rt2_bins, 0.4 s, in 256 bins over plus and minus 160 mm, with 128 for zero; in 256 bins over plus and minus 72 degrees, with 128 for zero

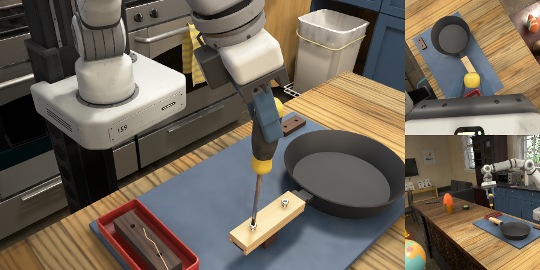R 675 -170 250, 18 30 -93, 86 -51 0, 32. Camera 895 -503 508, -57 59 -58, 72 70 0

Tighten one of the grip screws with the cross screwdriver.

0 129 128 127 105 141 126 185
